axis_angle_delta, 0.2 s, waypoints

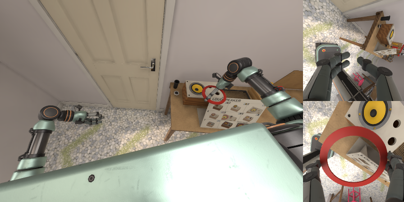R 411 -515 1103, -1 0 -100, 40 -92 0, 126, tips 0 -84 140, 12 83 141, -12 83 141. L 412 254 1060, 5 -67 -74, 14 -73 66, 17, tips 0 17 145, 12 -16 147, -12 -17 147. Base. Camera 115 -14 1670, 50 -11 -86, -21 -98 0

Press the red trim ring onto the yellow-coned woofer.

right position: -0.1 -0.2 -0.1; rotation: 0.99 -0.13 -0.07 0.2; thumb: 0.0 1.2 0.5; index: 0.0 -0.8 0.3; middle: 0.0 -1.2 0.5
left position: 0.0 -0.2 0.1; rotation: 0.99 0.11 -0.01 0.1; gripper: 1.6; thumb: 0.0 0.0 0.0; index: 0.0 0.0 0.0; middle: 0.0 0.0 0.0
base: 2.1 0.6 -1.1
